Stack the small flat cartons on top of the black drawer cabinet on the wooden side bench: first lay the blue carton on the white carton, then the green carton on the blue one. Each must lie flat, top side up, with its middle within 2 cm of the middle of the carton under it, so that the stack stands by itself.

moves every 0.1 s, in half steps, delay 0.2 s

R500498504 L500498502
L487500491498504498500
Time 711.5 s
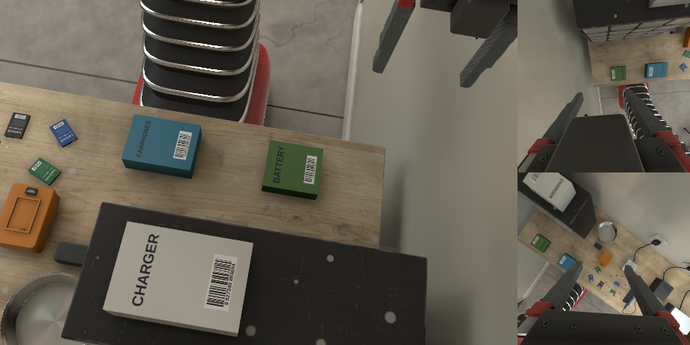C567 R413595315513595473407502464080e394548378 L548606323500600500401500517080e518544361

Re500498494 L468502474496510496500e475514490
R500498502 L440508450491520493500
L415512430487530491500
L396522419483536487500
L382530418483538487500
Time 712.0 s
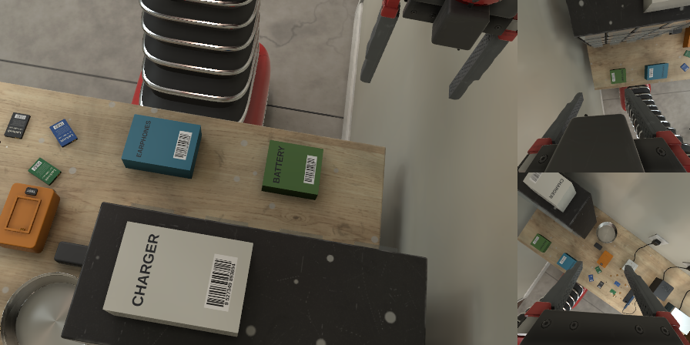C567 R413595315513596473407502464080e394548378 L544607318502600498403502522080e515545360

L377544429481528483500
L376556443480514477500
L379572461480500471500
L382580476480492469500
R500498504 L387590492480486469500
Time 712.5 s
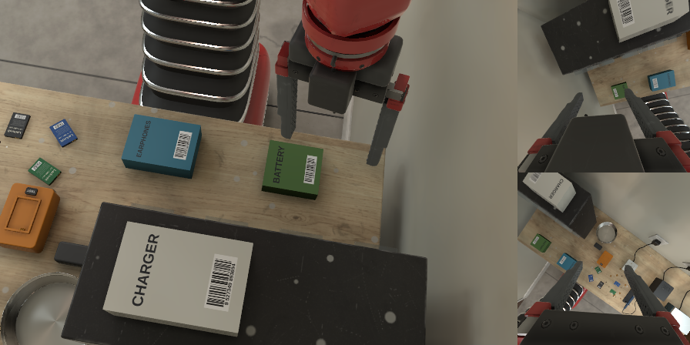C567 R413595315513596473407502464080e394548378 L522615304511599487409515539080e499552358

L392596502480486471500e393610550
L409592511482488475500e423618548
L423582516484494479500e455622539
L439572516487498483500e481612537
L451564516489506487500e508604527
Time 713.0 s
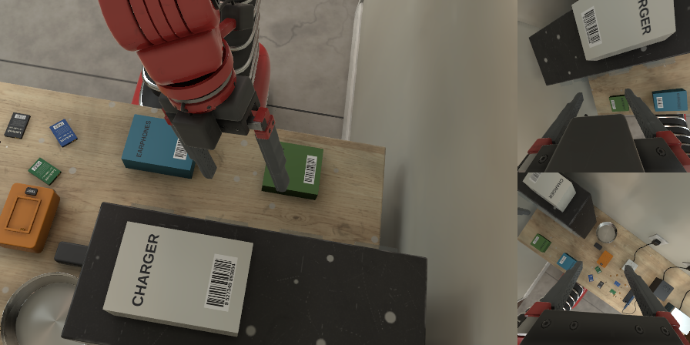C567 R412595315513595473407503464080e394548378 L502632302530593478411536529080e477571366

L459558517491518489500e538598523
L463556519493530490500e562590522
L461558521495540490500e578588518
L460564525497546490500e578584518
L458570527497550490500e572588519
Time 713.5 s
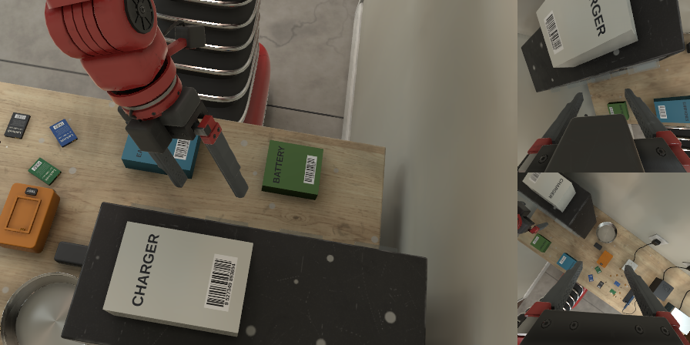C567 R412595315513595473407503464080e394549378 L493642304536588470416545531080e479590373

Re502500496 L456574527495552490500e556590526
Re502500496 L456574529495552492500e546586533
L454572531495552492500e539576537
L454572531495552492500
L456572531493552492500
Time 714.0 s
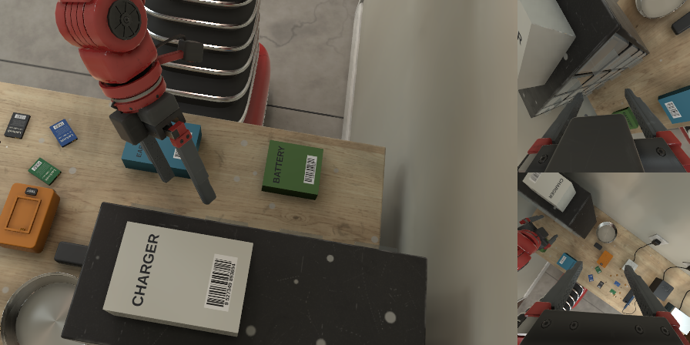C567 R413596315513596473407503464080e394549378 L484656309531584455435553555080e492606377

L454574533493550492500
L456574533493550490500
L452574532493552490500
L452574534493552490500
L452574534493552490500
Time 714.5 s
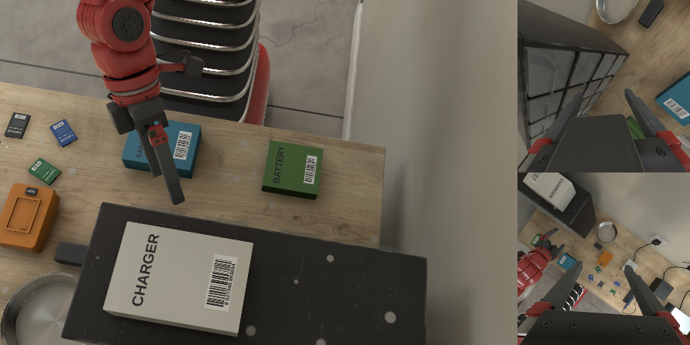C567 R413595315513596473407502464080e394549378 L475670315520581444459558570080e498618386

L452574536493552490500
L454574535493552490500
L454570533493550492500
L460560529493544492500
L468546522494534494500
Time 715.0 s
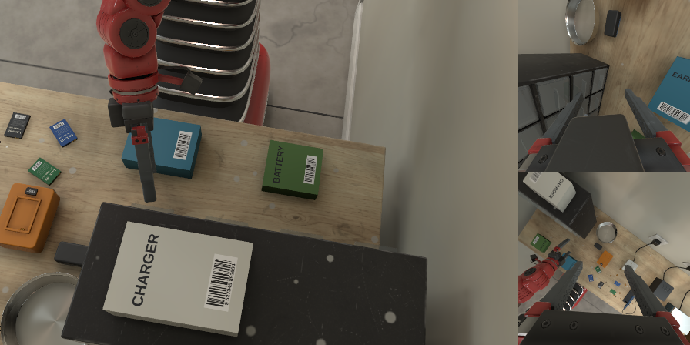C567 R413595315513595473407503464080e394549378 L467685321505578437488563577080e502627394

L479528516496522496500
hold
hold
hold
hold
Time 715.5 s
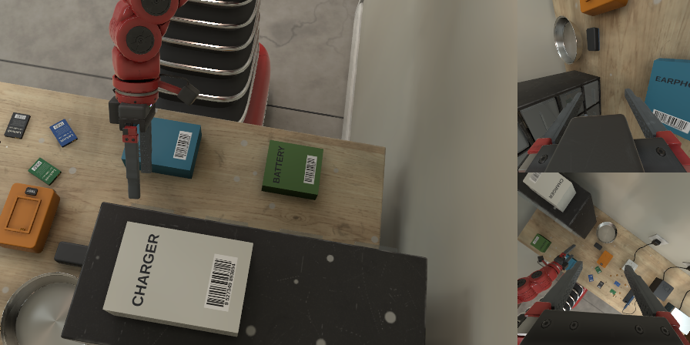C567 R413595315513595473407502464080e394549378 L462693325497576435504565576080e504632398

hold
hold
L502498502
L502496502
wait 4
L500520498
L498542496
L498560504500502500500
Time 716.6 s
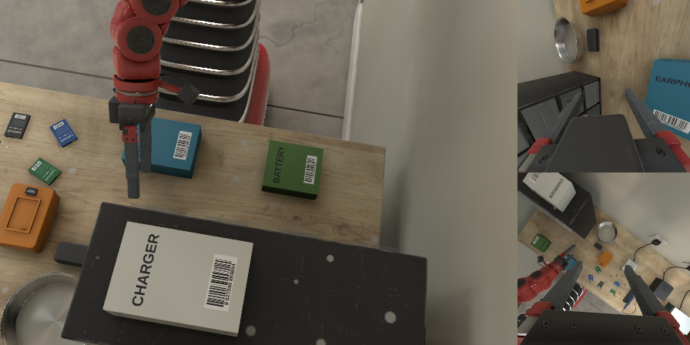C567 R413595315513595473407502464080e394549378 L461693325496576435505565576080e505632398

L501560518
L507546540500502500500
L510526557502500500500
L513510569
L515504571504500500500
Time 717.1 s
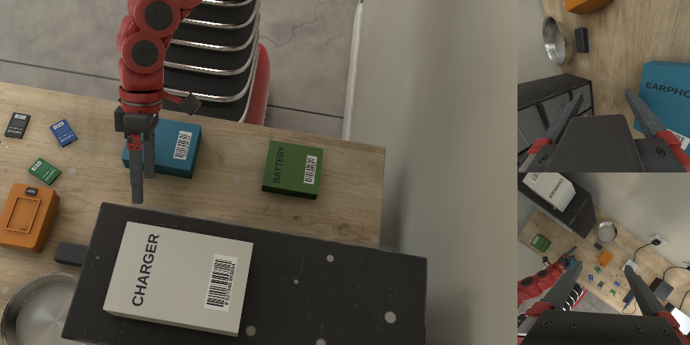C567 R413596315513595473407503464080e394549378 L461702326496576435505565576080e503637400

L515502573e534500526
L513502573504500500500
L515502569
L511498563504500500500
L509476543
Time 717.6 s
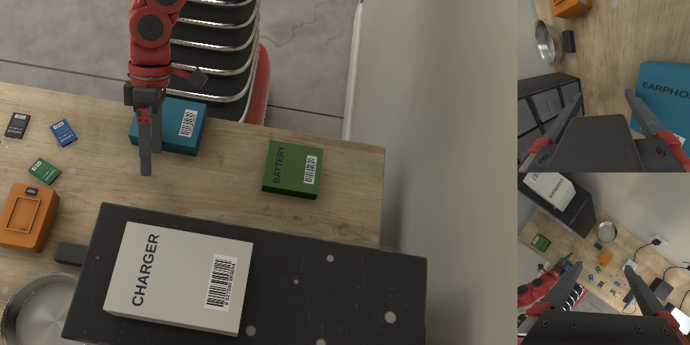C567 R413596315513596473407503464080e394549378 L464703340496577436505564577080e509638406

L506450526500500500500
L505442518490504503500
L505448520478508504500
L506462530466512506500
L507476538458514507500
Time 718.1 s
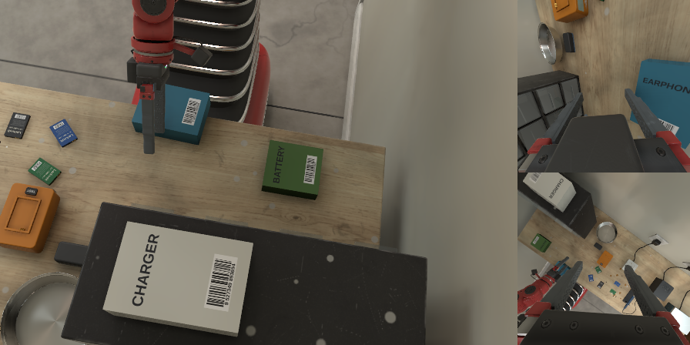C567 R413596315513596473407503464080e394549378 L465698347495576436506564576080e513636409

L503480546455516509500
L506486550453518509500
L506484552453518509500
L508486552453518509500
L508484554453518509500
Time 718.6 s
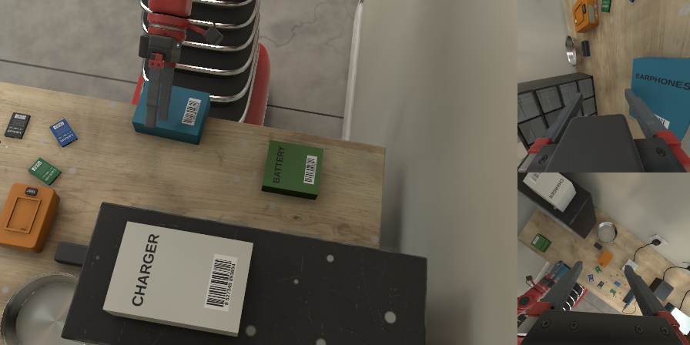C567 R413595315513596473407502464080e394549378 L466694355485557419508582556080e522639418

L508482556451516510500
L515482571451510510500
L519482593451504510500
L522486615451498512500
L525496627453492511500
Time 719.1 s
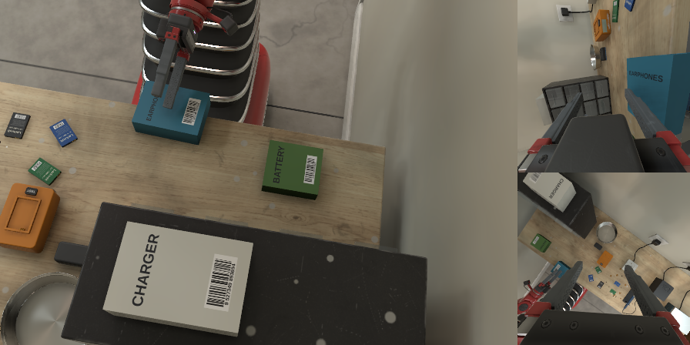C567 R413595315513596473407502464080e394549378 L468691365474528408507596527080e530649427

L520526615463492509500
L511558593474494506500
L506586558
L502600530494498502500
L501596512
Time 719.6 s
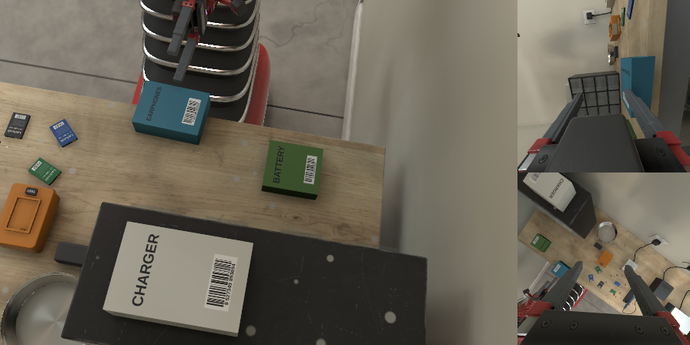C567 R413595315513596473407502464080e394549377 L472695384476502403501600501080e526659445

L500584504
L502560502
hold
hold
hold
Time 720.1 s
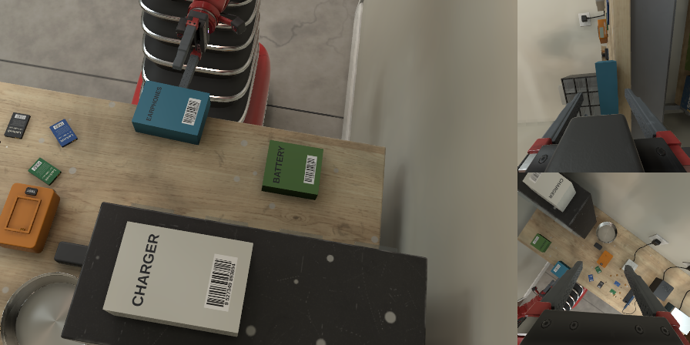C567 R413595315513596473407502464080e394549377 L472711387475499403499600499080e509666455

hold
hold
hold
hold
hold
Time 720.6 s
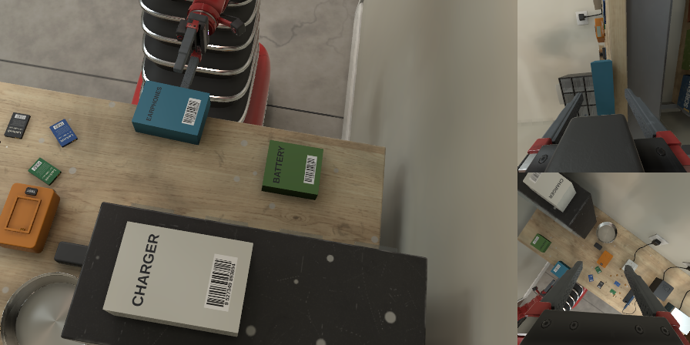C567 R413595315513596473407502464080e394549377 L472713387476500403500600500080e506667456

L498500502
hold
hold
hold
hold
L499498480500502500493
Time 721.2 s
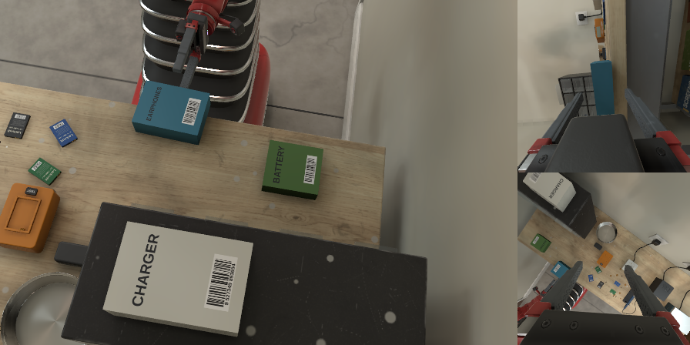C567 R413595315513596473407502464080e394549377 L472713387476500403500600500080e505667456

L497498458500506500486
L494498442498508500500
L494498440500510500500
L495498456
hold
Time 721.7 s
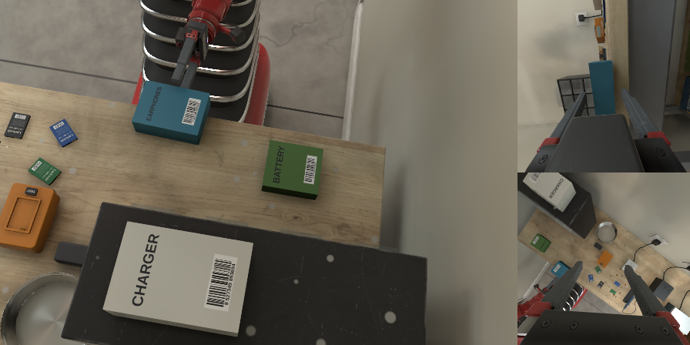C567 R413595315513595473407502464080e394549377 L471713382475500403500600500066e506667453

hold
L502500500500502500460
L502498502500500500460
L500498502500500500460
L500498502500500500460
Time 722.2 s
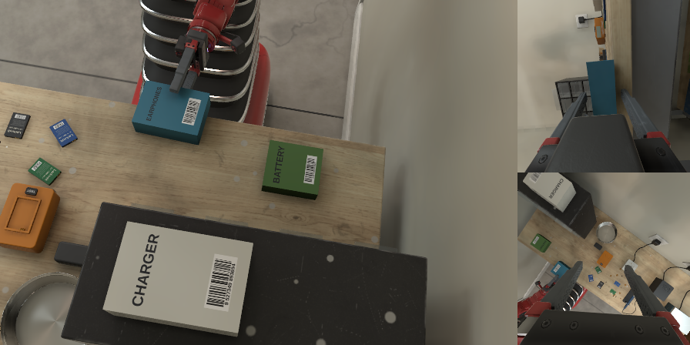C567 R413595315513595473407502464080e394549378 L471713377471500404500600500057e508667449

L502498500500500500490
L502498502500500500490
L502498502500500500490
hold
hold
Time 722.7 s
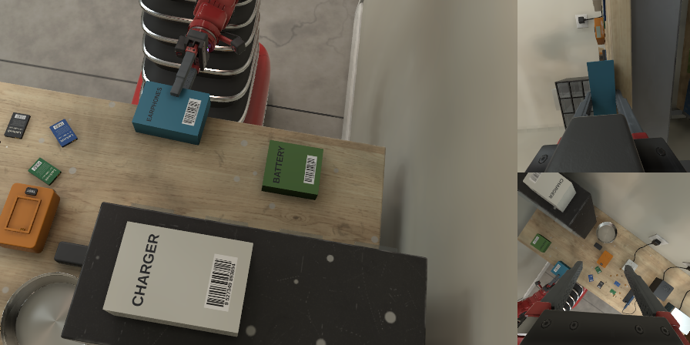C567 R413595315513595473407502464080e394549377 L471713376471500404500600500040e508667449

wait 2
L500480498
L500460494
L499436486500498500500
L500410472498492500500e568472467
L501388456498486500500e554466468
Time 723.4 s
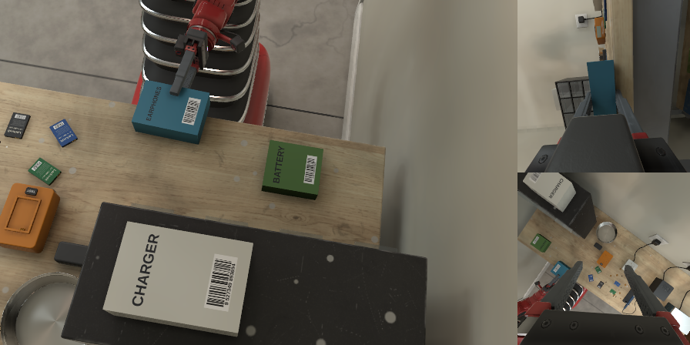C567 R412595315513595473407503464080e394549378 L471711376472501404500600501040e511666447

L504370440496478500500e536464467
L501358432496474500500
L505356425496470500500
L505354425498468500500
L507356425498468500500
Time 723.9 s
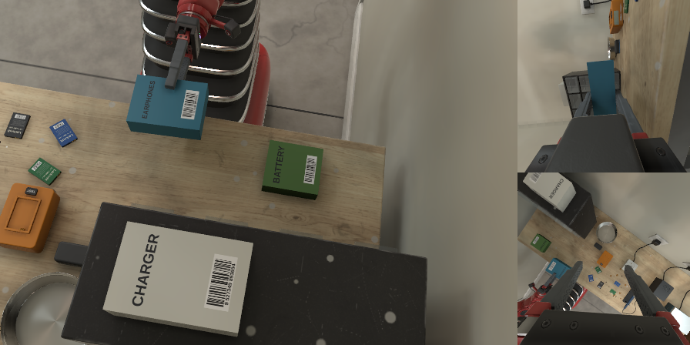C567 R413595315513595473407502464080e394549378 L471693368482502402500600502040e522660441

L507354425498470500500
L507354425498476500500
L509354425498482498500
L509354425
L511354425
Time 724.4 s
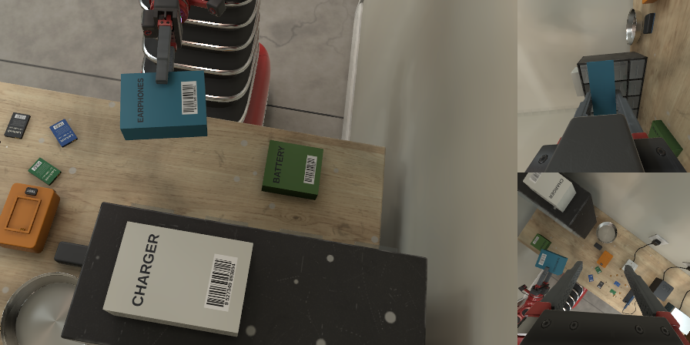C567 R413595315513595473407502464080e394549378 L472666354502503400499600503040e518652432

L514356423
L516358421
L520366412498502500500
L525376402498504500500
L532390387496510500500
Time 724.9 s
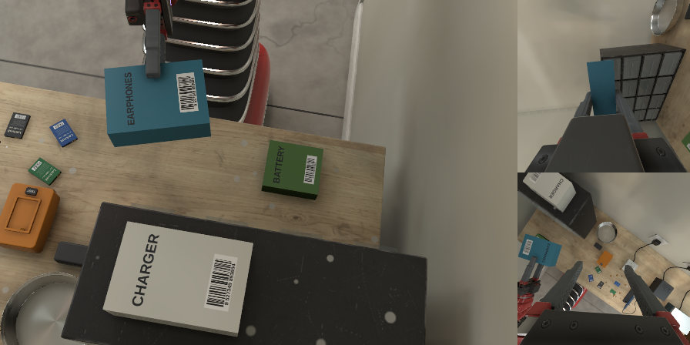C567 R413595315513596473407502464080e394549378 L474640339507504400500600504040e516641423

L537408375494518500500
L544432364494526498500
L550454358494530500500
L554476358494532500500
L556488364494532502500
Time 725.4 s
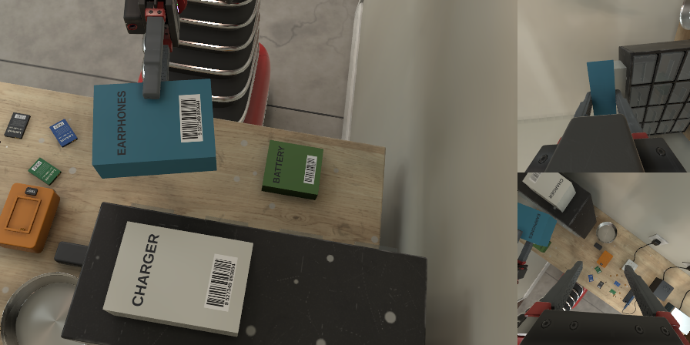C567 R413595315513595473407502464080e394549378 L477623320502504400500600504040e518634413

L552498384496526502500
L546498408496520502500
L530496444
L518494473
L507494491500502500500
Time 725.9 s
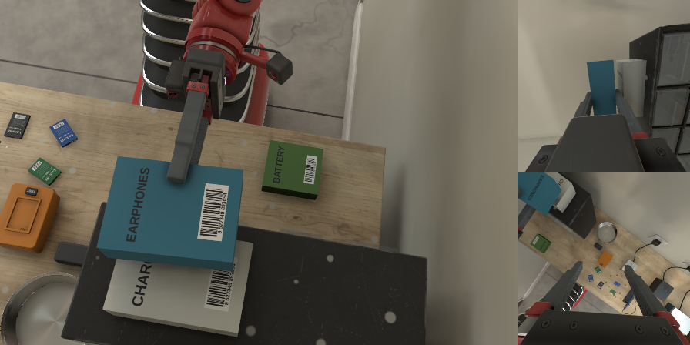C567 R413596315513595473407502464080e394549378 L487620293481500402500600500040e528629401

hold
hold
hold
L502510500
L500522500
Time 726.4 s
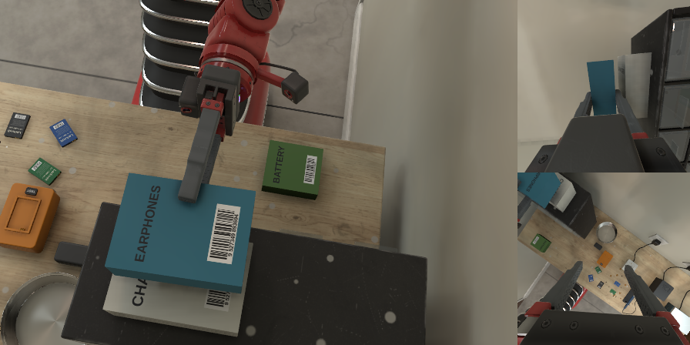C567 R413595315513595473407502464080e394549378 L489620289478500402500600500040e529627399

L500530500498502500500
L500532500
L502524502
L500516502500502500519
hold
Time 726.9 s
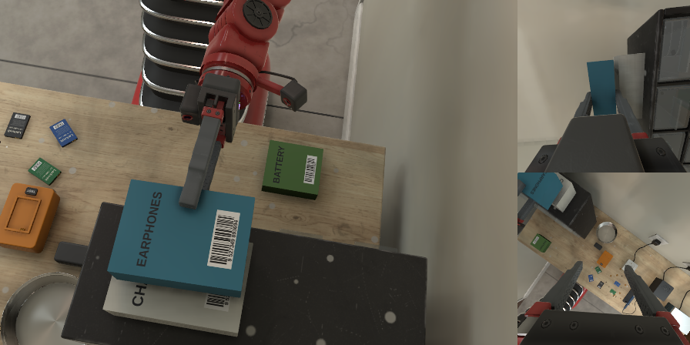C567 R413595315513595473407502464080e394549378 L489624289478500402500600500040e528630399

hold
hold
L500498506
L500498526
L499494544
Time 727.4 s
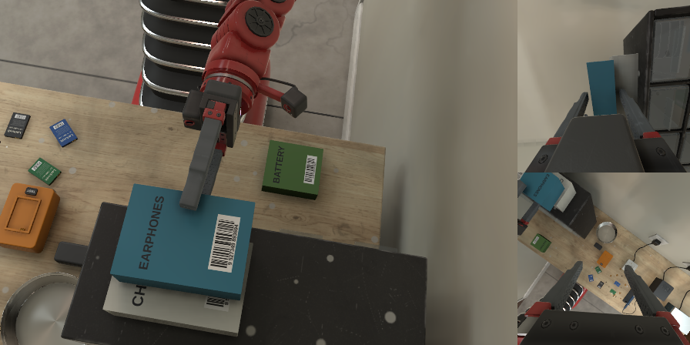C567 R413595315513595473407502464080e394549378 L489626289477500403500600500059e527632400

L500474552
L501452542
L495444518
L495456490
L492470471
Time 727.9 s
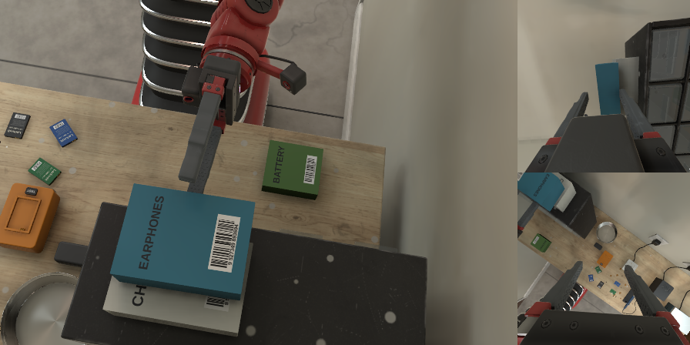C567 R413595315513596473407502464080e394549378 L488623295477500403500600500059e530631404

L489482463
L493490460
L495494462
L496496474
hold
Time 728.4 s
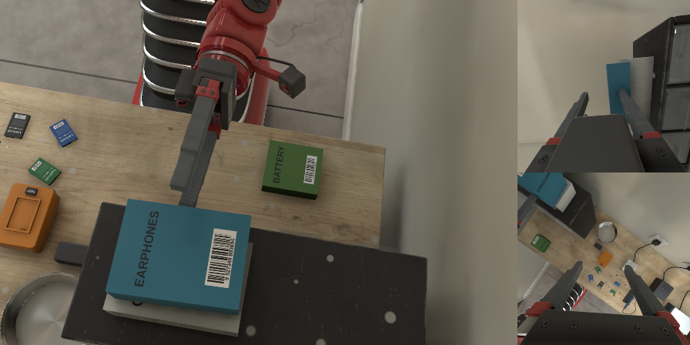C567 R413596315513595473407502464080e394549378 L487618290477500403500600500059e530626399

hold
hold
hold
L510498527500500500506
L520498555500500500516
L533502592
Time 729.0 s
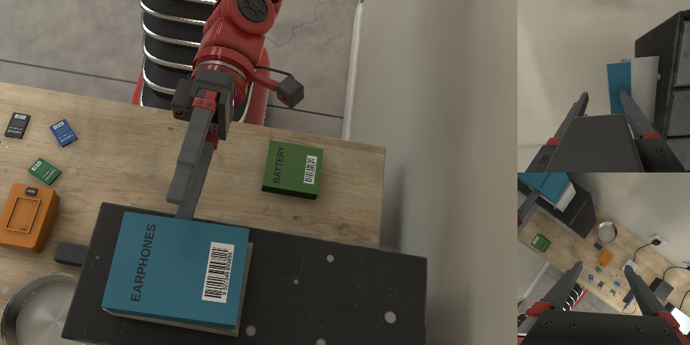C567 R413595315513595473407502464080e394549378 L487618287477500403500600500059e528625396

L542508615500500500505
L550528615508500499500e554512602
L553554598516500497500e549506593
L553580568528500494500e543494567
L553606544540500493500e539484539
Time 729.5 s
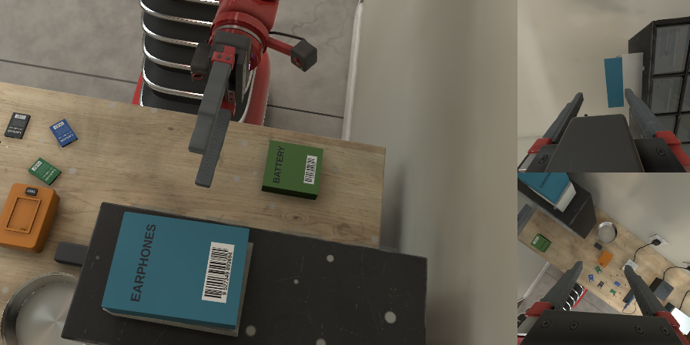C567 R413595315513596473407503464080e394549378 L492620302478501403500600501080e536626409

L552622526545500491500e533480516
L553632516549500490500e530476498
L553636512551498490500e521482486
L553634510551498490500e514490477
L553634510549496490500e500514474
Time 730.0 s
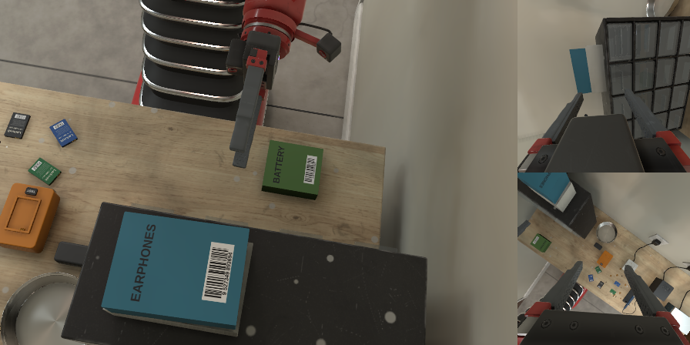C567 R413596315513596473407502464080e394549378 L502639311479524405505597524080e543625418

L551636510547494491500e484540475
L547644511545492491500e472554474
L549652511543490491500e468556470
L545652511542488493500
L547648511539486491500
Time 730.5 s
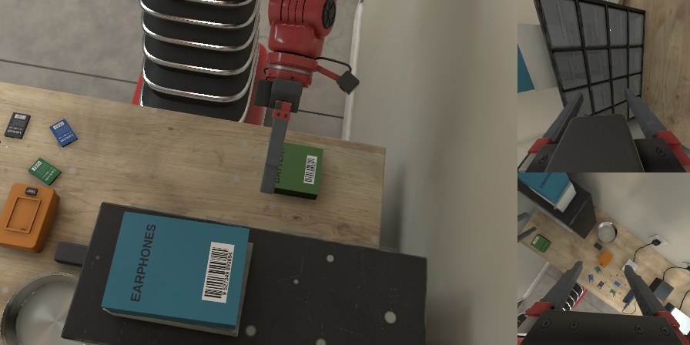C567 R413595315513595473407502464080e394549378 L513664312484553417509585552080e544627415

L539626509534488494500
L533600510527490492500
L523566508520492495500
L513534507
hold
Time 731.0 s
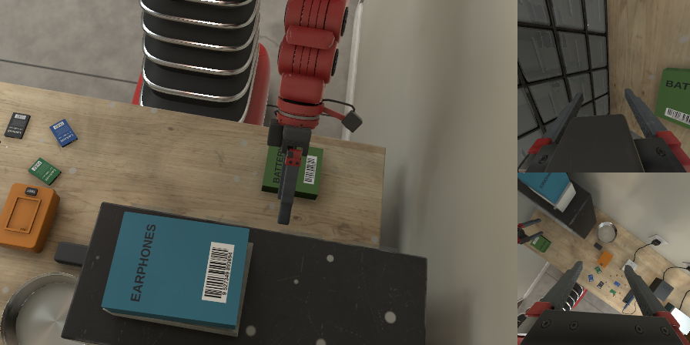C567 R413595315513595473407502464080e394549378 L521691313491571431507570571080e539635409

hold
hold
hold
L498520498
L496544500
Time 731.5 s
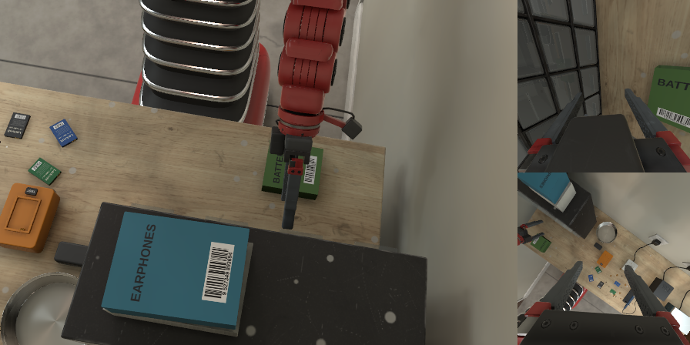C567 R413595315513595473407502464080e394549378 L522695313494575434507566575080e537636407

L497564508
L498566522500502500500
L505548540502500500500
L508528558
L511512569504500500500
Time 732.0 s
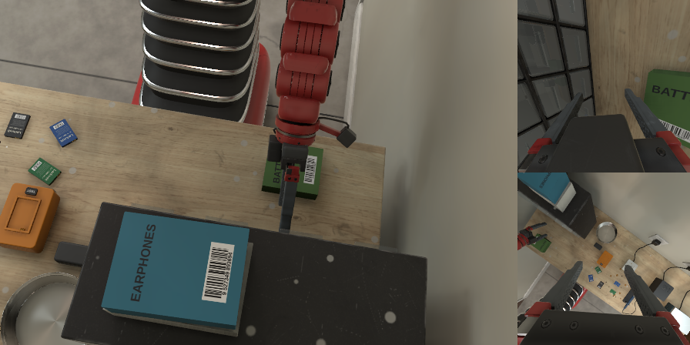C567 R413596315513596473407502464080e394549378 L522704314493575434507566575080e535639407

L513506575
L516504577504500500500
L511500575
L513502573504500500500
L511496563
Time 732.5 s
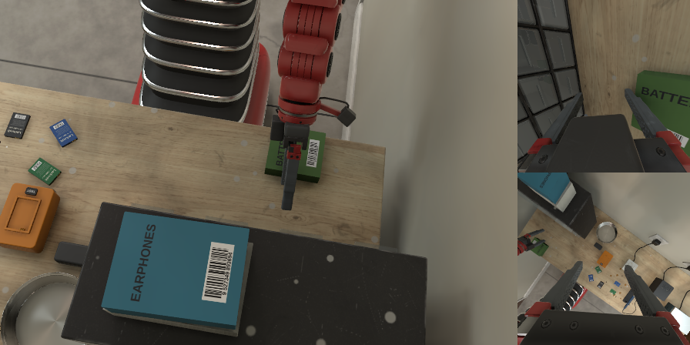C567 R413595315513596473407502464080e394549378 L524707327494576436507564576080e539641417

L505474544
L506454528
L504442522490498501500
L506444526478496502500
L509460539466494502500
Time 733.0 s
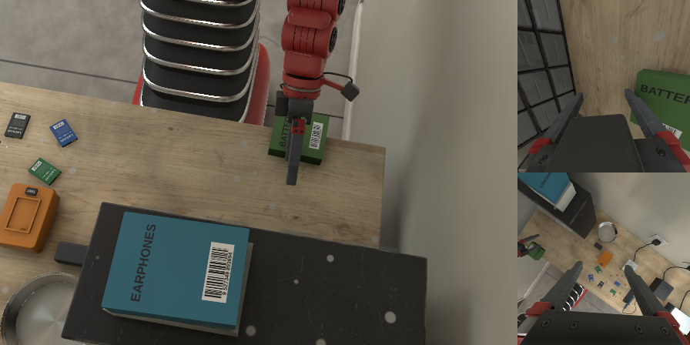C567 R413595315513596473407502464080e394549377 L526703336494577437507563577080e543639426

L510470551458492503500
L514480561454490503500
L515482565450490504500
L515486569450490504500
L515486571448490502500
